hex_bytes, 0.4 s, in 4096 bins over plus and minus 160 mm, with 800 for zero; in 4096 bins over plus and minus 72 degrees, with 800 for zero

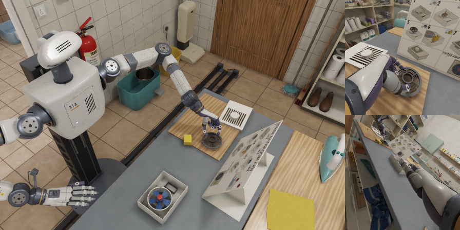R -385 1061 483, 38 92 6, 91 -39 14, 29, tips 55 104 74, 27 143 97, 5 153 102, -17 142 101, -40 123 85. L 229 1090 875, 10 77 -64, -99 -1 -16, 33, tips 15 -13 124, 15 -80 125, 6 -43 74, -10 -40 66, -21 -39 60. Base. Camera 1156, 1 74 68, 100 -2 0

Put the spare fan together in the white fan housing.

800800800800800800B1B8008008008008008008008008008008008008008008007E180A908800800800A51800800800800800800800800800800800800800800800800800800
